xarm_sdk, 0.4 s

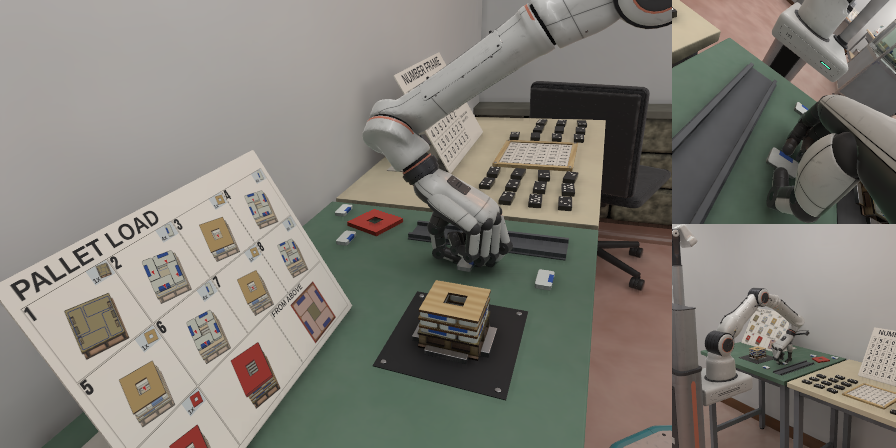R 578 48 -2, 0 0 -100, -100 8 0, 10, tips 24 43 155, 25 87 156, 8 61 105, -14 57 94, -31 55 85. Base. Camera 419 871 483, 41 -81 -42, -90 -42 -9
arm.set_servo_cartesian([578.4, 47.8, -1.8, -180.0, 0.2, -94.7])
arm.set_gripper_position(61)
arm.move_thumb(24.1, 42.9, 155.2)
arm.move_index(25.2, 86.6, 156.5)
arm.move_middle(8.5, 61.4, 104.9)
arm.move_ring(-13.8, 57.0, 93.7)
arm.move_little(-30.5, 55.1, 85.1)
base.move(0.0, 0.0, 0.0)

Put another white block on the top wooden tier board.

arm.set_servo_cartesian([579.0, 47.7, 2.6, -179.9, 0.3, -94.6])
arm.set_gripper_position(0)
arm.move_thumb(25.1, 49.1, 152.5)
arm.move_index(26.4, 80.2, 153.9)
arm.move_middle(8.7, 61.5, 98.3)
arm.move_ring(-13.8, 57.0, 87.8)
arm.move_little(-29.0, 56.9, 79.2)
base.move(0.1, 0.1, 0.0)
